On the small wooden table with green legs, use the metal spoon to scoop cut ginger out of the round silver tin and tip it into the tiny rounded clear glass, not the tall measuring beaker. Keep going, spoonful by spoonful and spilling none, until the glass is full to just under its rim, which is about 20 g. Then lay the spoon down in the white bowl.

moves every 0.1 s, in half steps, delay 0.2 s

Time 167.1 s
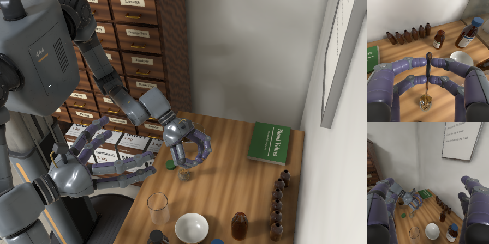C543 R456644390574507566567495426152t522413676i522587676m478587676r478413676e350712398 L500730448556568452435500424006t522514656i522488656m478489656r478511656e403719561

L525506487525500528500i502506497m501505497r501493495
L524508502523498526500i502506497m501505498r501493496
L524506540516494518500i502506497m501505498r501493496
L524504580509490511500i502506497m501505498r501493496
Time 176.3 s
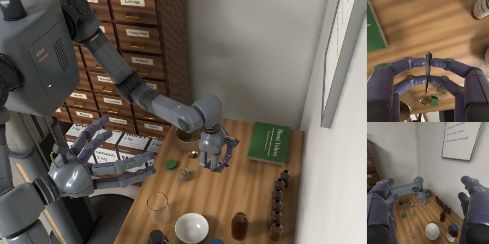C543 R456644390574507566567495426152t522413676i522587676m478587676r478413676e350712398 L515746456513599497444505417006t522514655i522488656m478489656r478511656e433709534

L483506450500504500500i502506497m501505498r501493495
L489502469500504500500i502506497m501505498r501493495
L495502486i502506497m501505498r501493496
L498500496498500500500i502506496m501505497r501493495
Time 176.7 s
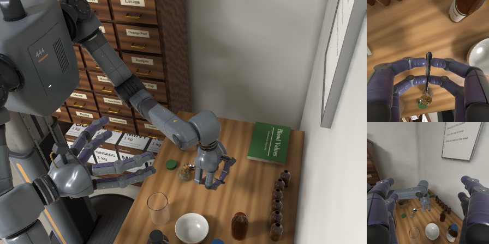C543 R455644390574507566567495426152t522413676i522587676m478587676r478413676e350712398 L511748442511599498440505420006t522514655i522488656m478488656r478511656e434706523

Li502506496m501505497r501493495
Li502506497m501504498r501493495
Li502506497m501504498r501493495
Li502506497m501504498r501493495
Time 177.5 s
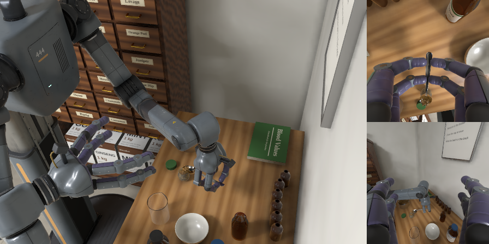C543 R455644390574507566567495426152t522413676i522587676m478587676r478413676e350712398 L510748441511599497440504420006t522514655i522488656m478488656r478511656e434706522

L500498500i502506497m501504498r501493495
L498496500496500496500i502506497m501504498r501493495
L496492502491500491500i502506496m501504498r501493495
L495488507487500487500i502506496m501504498r501493495
L491482511482502484500i502506497m501504498r501493495
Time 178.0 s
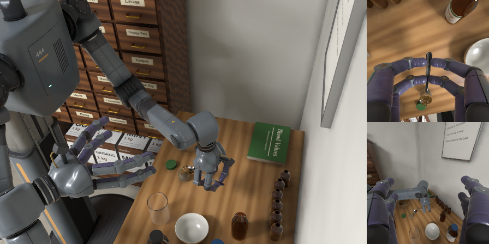C543 R456644390574507566567495426152t522413676i522587676m478587676r478413676e350712398 L510748441513599495440504420006t522514655i522488656m478488656r478511656e434706523

L487480513478502478500i502506497m501504498r501493495
L485476514475502476500i502506497m501504498r501493495
L483474514477500476500i502506496m501504498r501493495
L484474516479500474500i502506496m501504498r501493495e455522567
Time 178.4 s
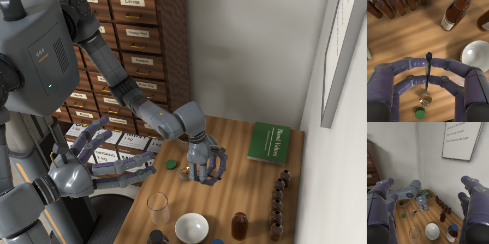C543 R455644390574507567567495426152t522413676i522587676m478587676r478413676e350712398 L508744442527594480439501420006t522514655i522488656m478488656r478511656e426712533

L480474516479500474500i502506497m501504498r501493495
L480474516479500476500i502506497m501504498r501493495
L480476516482500478500i502506497m501504498r501493495
L482478516482500480500i502506496m501504498r501493495
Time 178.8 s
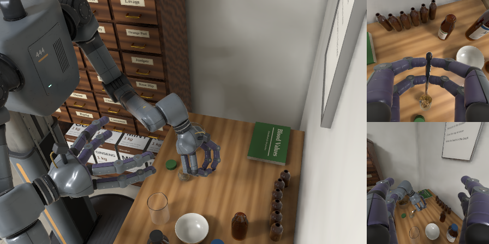C543 R455644390574507567567495426152t522413676i522587676m478587676r478413676e350712398 L505737445544583465439499421006t522514655i522488656m478488656r478511656e416718547

L482482516484500480500i502506496m502504498r501493495
L482484518484500480500i502506496m502504498r501493495
L480484518484500480500i502506497m502504498r501493495
L478484518484500480500i502506497m502504498r501493495
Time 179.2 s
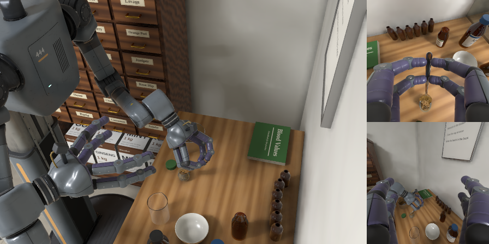C543 R455644390574507567567495426152t522413676i522587676m478587676r478413676e350712398 L502732448555571456439498421006t522514655i522488656m478488656r478511656e405719558

L476486519482500478500i502506497m502504498r501493495e445490554
L476488521482500478500i502506496m502504498r501493495
L476490523482500478500i502506496m502504498r501493495
L476490521482500478500i502506496m502504498r501493495
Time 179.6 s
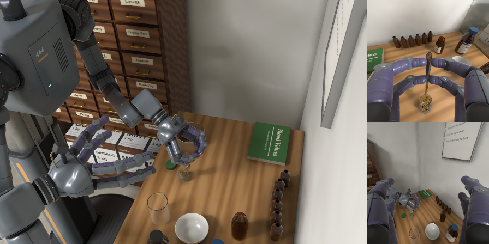C543 R455644390574507567567495426152t522413676i522587676m478587676r478413676e350712398 L496728452566554447439498421006t522514655i522488656m478488656r478511656e394718570

L476494519484500480500i502506496m502504498r501493495
L483498514489500487500i502506496m502504498r501493495
L493502507495500494500i502506496m502504498r501493495
Li502506497m502504498r501493495
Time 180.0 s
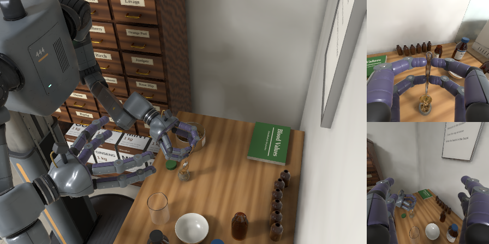C543 R455644390574507567567495426152t522413676i522587676m478587676r478413676e350712398 L491725456572536441438497422006t522514655i522488656m478488656r478511656e378715577

Li502506496m502504498r501493495
L508502495502500504500i502506496m502504498r501493495
L515502488509500511500i502506496m502504498r501493495
L524504481516498518500i502506496m502504498r501493495
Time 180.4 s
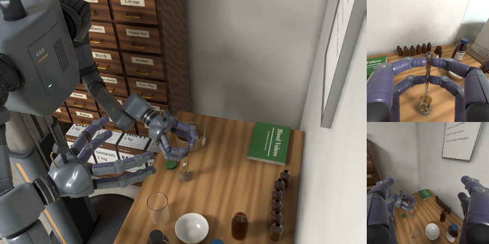C543 R456644390574507566567495426152t522413676i522587676m478587676r478413676e350712398 L491725457573535441438497422006t522514655i522488656m478488656r478511656e375715577

L532506477521498524500i502506496m502504498r501493495e593516470
L531508473523500528500i502506496m502504498r501493495
L530510475523502530500i502506496m502504498r501493495
L526508477523502530500i502506497m502504498r501493495
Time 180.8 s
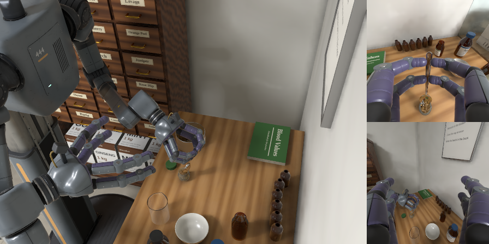C543 R455644390574507566567495426152t522413676i522587676m478587676r478413676e350712398 L497727452567552447439498421006t522514655i522488656m478488656r478511656e389717573

L522508480525500530500i502506497m502504498r501493495
L522508480525500530500i502506496m502504498r501493495
L524508479523500530500i502506496m502504498r501493495e573490428
L525504487521498528500i502506496m502504498r501493495
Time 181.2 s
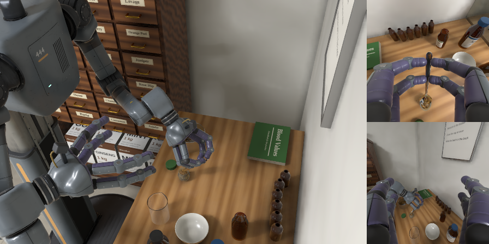C543 R455644390574507566567495426152t522413676i522587676m478587676r478413676e350712398 L501730448555571456439498421006t522514655i522488656m478488656r478511656e406719559

L522496500521496526500i502506496m502504498r501493495
L511486533514488523500i502506496m502504498r502493495
L501480572508480515500i502506496m502504498r502493495
L498482599501474508500i502506496m502504498r502493495
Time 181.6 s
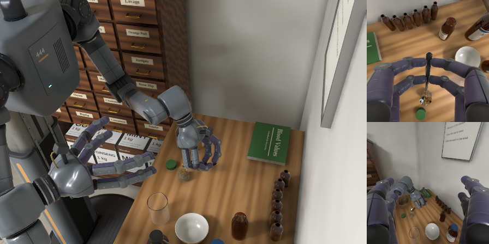C543 R456644390574507566567495426152t522413676i522587676m478587676r478413676e350712398 L506731447538588472441499419006t522514655i522488656m478488656r478511656e420716545

L503484606498472502500i502506497m502504498r502493495e471510545
L511488605498470500500i502506497m502504498r502493495e471506547
L519492603496470498500i502506496m502504498r502493495e470506543
L522498600495470494500i502506496m502504498r502493495e463506546
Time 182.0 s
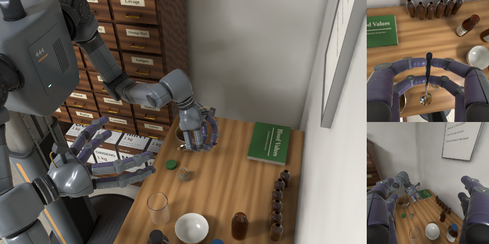C543 R455644390574507567567495426152t522413676i522587676m478587676r478413676e350712398 L507727468538590479458496409006t522514655i522488656m478488656r478511656e417717549

L522500600495470488500i502506496m502504498r502493495e455506549
L522502600494470484500i502506496m502504498r502493495e449502552
L522508596494470481500i502506496m502504498r502493495e445500550
L523510584496474480500i502506497m502504498r502493495e446498544
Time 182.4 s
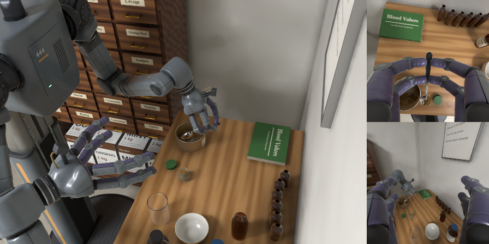C543 R456644390574507567567495426152t522413676i522587676m478587676r478413676e350712398 L512727490547587484479493402006t522514655i522488656m478488656r478511656e408719560

L521512568498478480500i502506497m502504498r502493495e453496533
L517510547500484484500i502506496m502504498r502493495e466496524
L511508525501490490500i502506496m502504498r502493495
L505504512501494494500i502506496m502504498r502493495
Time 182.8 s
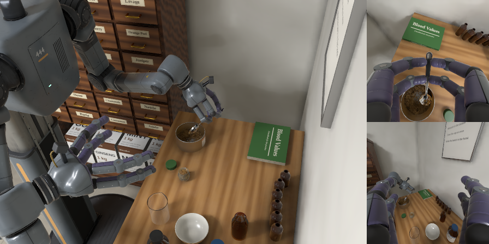C543 R455644390574507567567495426152t522413676i522587676m478587676r478413676e350712398 L517729508560579491496492400006t522514655i522488656m478488656r478511656e397718569

Li502506496m502504498r502493495
Li502506496m502504498r502493495
Li502506497m502504498r502493495
Li502506497m502504498r502493495
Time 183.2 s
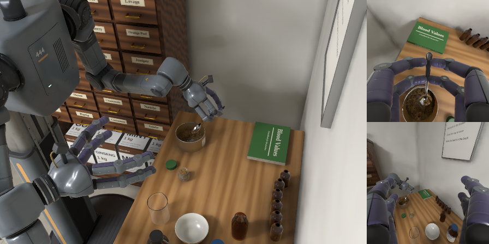C543 R455644390574507566567495426152t522413676i522587676m478587676r478413676e350712398 L518730510564577494500492400006t522514655i522488656m478488656r478511656e394718571

Li502506496m502504498r502493495
Li502506496m502504498r502493495
L498504500500500498500i502506496m502504498r502493495
L494508499499500494500i502506496m502504498r502493495
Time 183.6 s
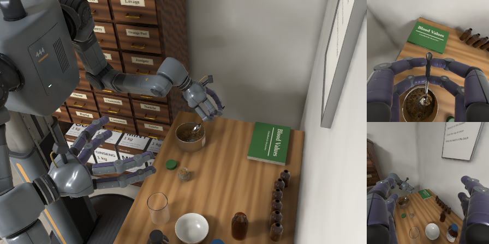C543 R455644390574507566567495426152t522413676i522587676m478587676r478413676e350712398 L518730510564577494500492400006t522514655i522488656m478488656r478511656e394718571

L490514499501500488500i502506496m502504498r502493495
L488518499500500482500i502506497m502504498r502493495
L486524499500500482500i502506497m502504498r502493495
L486526497501502486500i502506496m502504498r502493495
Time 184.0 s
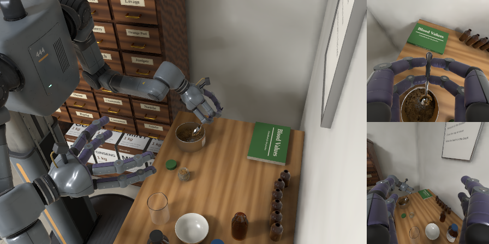C543 R456644390574507567567495426152t522413676i522587676m478587676r478413676e350712398 L517732510569572494499492400006t522514655i522488656m478488656r478511656e390718572

L490526497501502490500i502506496m502504498r502493495
L492526499499500494500i502506496m502504498r502493495e481494512
L492524501i502506496m502504498r502493495
L490524501i502506496m502504498r502493495
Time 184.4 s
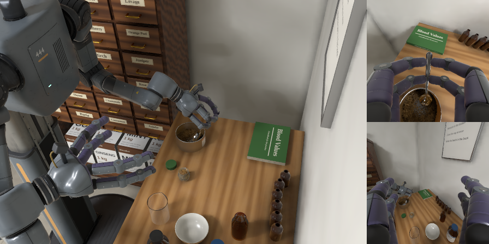C543 R455644390574507567567495426152t522413676i522587676m478587676r478413676e350712398 L515737509575566494498493400006t522514655i522488656m478488656r478511656e381716575

L490518501501500506500t500497499i502506496m502504498r502493495
L488514501499500514500i502506497m502504498r502493495
L488512499498500520500i502506497m502504498r502493495
L488516499500500522500i502506496m502504498r502493495
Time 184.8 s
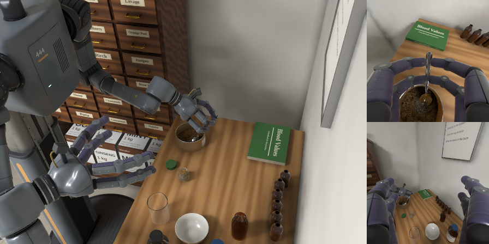C543 R455644390574507567567495426152t522413676i522587676m478587676r478413676e350712398 L513742510574566494498493400006t522514655i522488656m478488656r478511656e379716576

L486516499500500522500i502506496m502504498r502493495
L486518501498500522500i502506496m502504498r502493495e521504492
L488516501500498522500i502506496m502504498r502493495e525506489
L490512501504496520500i502506496m502504498r502493495
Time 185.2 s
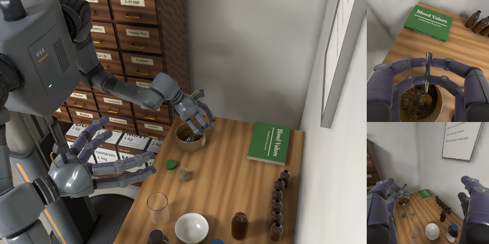C543 R456644390574507566567495426152t522413676i522587676m478587676r478413676e350712398 L509746509562578493500492400006t522514656i522488656m478488656r478511656e382717574

L492494499507494509500i502506496m502504498r502493495
L492478499510492497500i502506496m502504498r502493495
L488466499507494487500i502506496m502504498r502493495
L484462502504496479500i502506496m502504498r502493495
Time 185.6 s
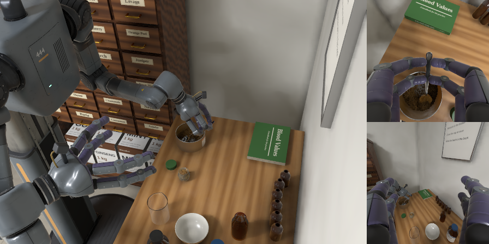C543 R456644390574507566567495426152t522413676i522587676m478587676r478413676e350712398 L507747510554584498504495400006t522514656i522488656m478488656r478511656e386718571

L480462502503498474500i502506497m502504498r502493495e465486528
L480464502503498474500i502506497m502504498r502493495e463484532
L486470501502498480500i502506496m502504498r502493495e474488521
L494476503501500488500i502506496m502504498r502493495
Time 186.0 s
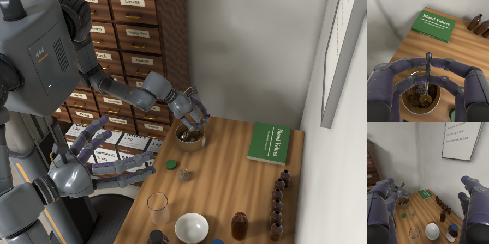C543 R455644390574507567567495426152t522413676i522587676m478587676r478413676e350712398 L504738510567574502506498400006t522514656i522488656m478488656r478511656e381717574

L502482502i502506496m502504498r502493495
L508486503500500500500i502506496m502504498r502493495
L511488505501500506500i502506496m502504498r502493495
L511490507499500510500i502506496m502504498r502493495
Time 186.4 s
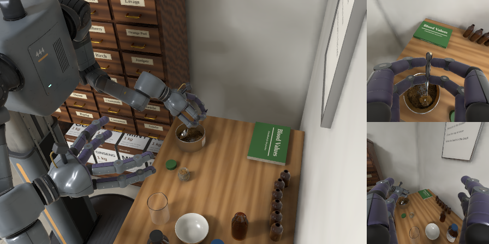C543 R455644390574507566567495426152t522413676i522587676m478587676r478413676e350712398 L503733510573569503506498400006t522514656i522488656m478488656r478511656e377715577

L517494506498500516500i502506496m502504498r502493495
L525500505498502522500i502506496m502504498r502493495
L531506505497502530500i502506496m502504498r502493495
L533510507496502537500i502506496m502504498r502493495e576512458
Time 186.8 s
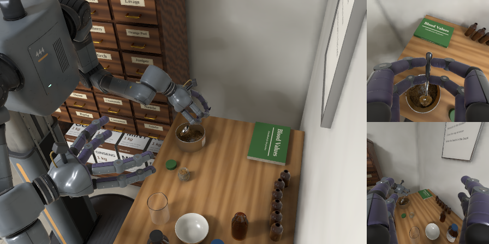C543 R455644390574507566567495426152t522413676i522587676m478587676r478413676e350712398 L506732512566575502506497400006t522514656i522488656m478488656r478511656e382717574

L533512509496504539500i502506497m502504498r502493495
L531514509496504539500i502506497m502504498r502493495
L530518503496504537500i502506497m502504498r502493495
L531522491496506535500i502506496m502504498r502493495
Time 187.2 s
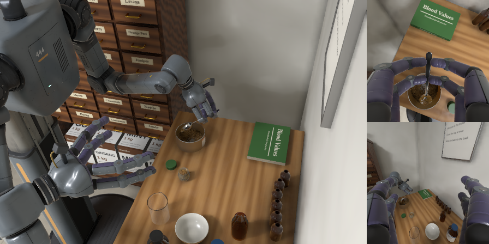C543 R456644390574507566567495426152t522413676i522587676m478587676r478413676e350712398 L512735513544590498504496400006t522514656i522488656m478488656r478511656e397719565

L540520458498518524500i502506496m502504498r502493495
L548516425501530514500i502506496m502504498r502493495
L545514407503534510500i502506496m502504498r502493495e579478466
L538512402503536506500i502506496m502504498r502493495
